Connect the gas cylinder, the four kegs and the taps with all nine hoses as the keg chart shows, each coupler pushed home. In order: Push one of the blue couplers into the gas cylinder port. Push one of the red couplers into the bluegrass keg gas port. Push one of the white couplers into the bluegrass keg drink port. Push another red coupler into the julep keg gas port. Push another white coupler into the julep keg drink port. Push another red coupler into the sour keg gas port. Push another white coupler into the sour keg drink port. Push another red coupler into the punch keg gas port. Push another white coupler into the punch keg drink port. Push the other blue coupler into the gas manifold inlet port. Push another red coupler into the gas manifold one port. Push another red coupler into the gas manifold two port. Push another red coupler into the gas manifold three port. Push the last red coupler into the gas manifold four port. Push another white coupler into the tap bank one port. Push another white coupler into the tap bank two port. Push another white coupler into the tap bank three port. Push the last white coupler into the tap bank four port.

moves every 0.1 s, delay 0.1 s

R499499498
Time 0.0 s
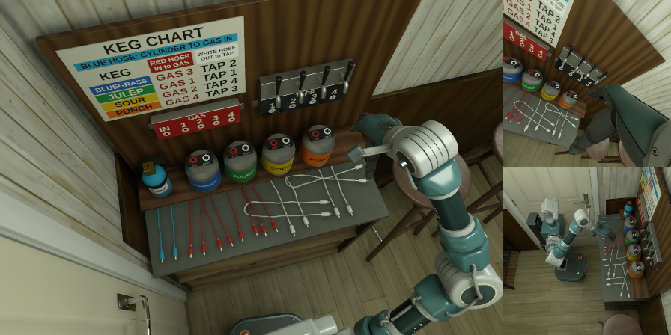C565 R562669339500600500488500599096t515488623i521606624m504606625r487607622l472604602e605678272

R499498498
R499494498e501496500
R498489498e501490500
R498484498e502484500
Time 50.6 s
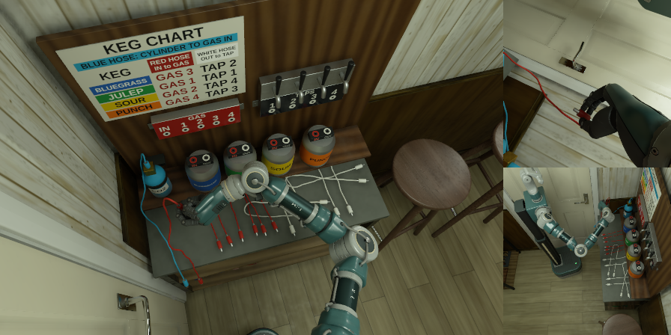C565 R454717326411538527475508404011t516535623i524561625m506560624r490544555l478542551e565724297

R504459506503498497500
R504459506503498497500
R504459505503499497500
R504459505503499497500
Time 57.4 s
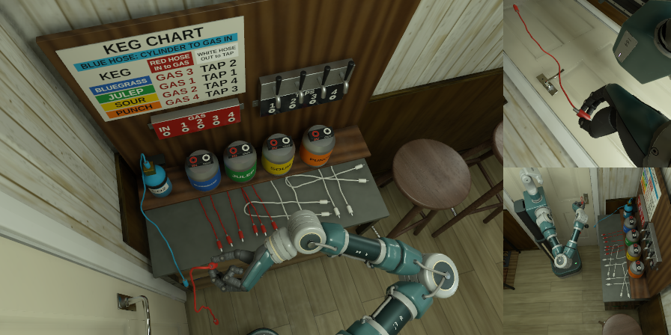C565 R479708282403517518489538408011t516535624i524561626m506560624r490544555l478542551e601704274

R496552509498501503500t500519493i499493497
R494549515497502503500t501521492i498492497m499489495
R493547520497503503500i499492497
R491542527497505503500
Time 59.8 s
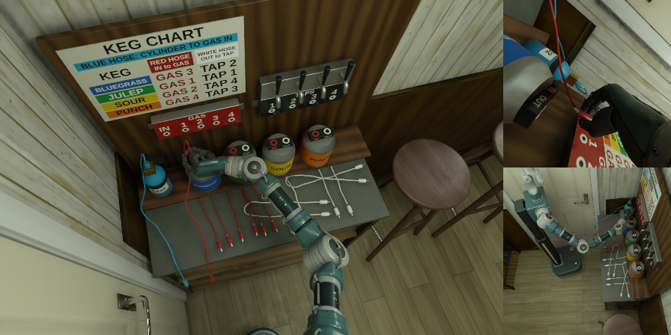C565 R452748379437506577423504436010t516535624i523561625m506559624r490544555l478542551e549741292

Rt499514495i499495499m500492497
R500499498500501500500
hold
hold
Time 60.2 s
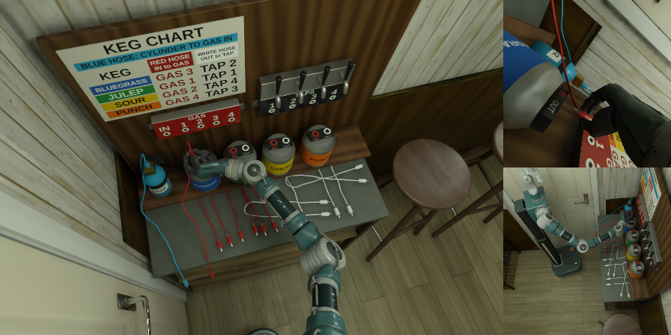C565 R452749379437506578422504437011t516535624i523561626m506560625r490544555l478542551e548742291

hold
hold
hold
hold
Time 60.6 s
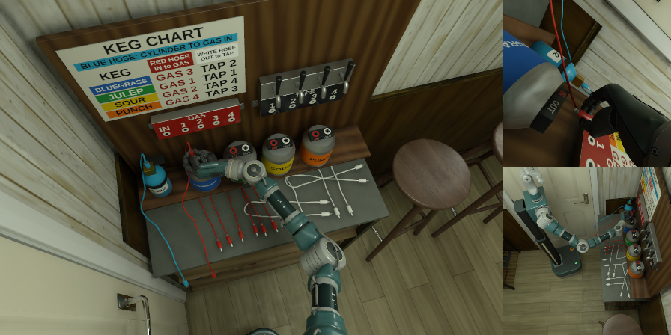C565 R452749379437506578422504437011t516535624i523561626m506560625r490544555l478542551e548742291

hold
hold
hold
hold
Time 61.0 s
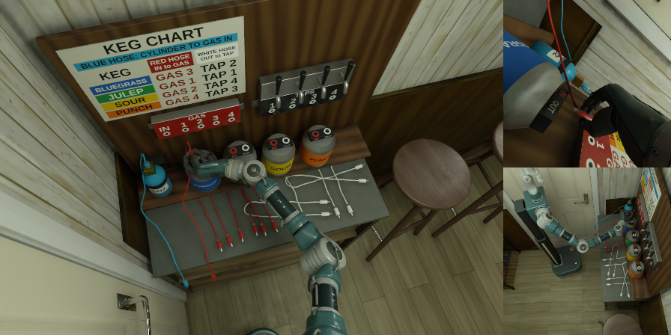C565 R452749379437506578422504437011t516535624i523561626m506560625r490544555l478542551e548742291

hold
hold
hold
hold
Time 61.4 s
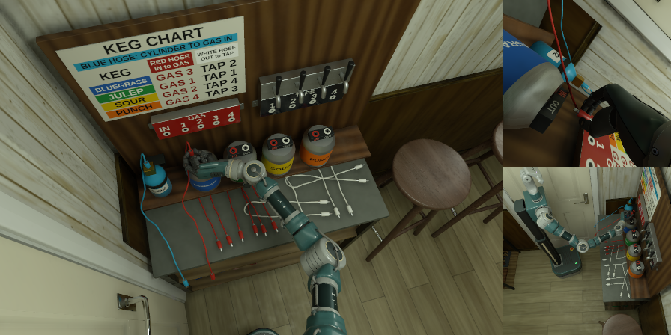C565 R452749379437506578422504437011t516535624i523561626m506560625r490544555l478542551e548742291

hold
hold
hold
hold
